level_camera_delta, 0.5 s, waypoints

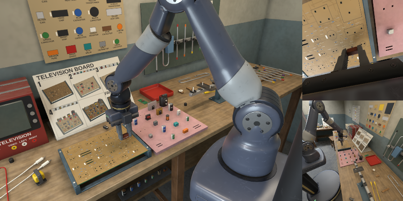R -120 493 651, 0 100 1, 82 0 57, 27. Base. Camera 564, -2 47 88, 100 4 0

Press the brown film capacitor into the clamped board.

R492517484499500500473 B500500500
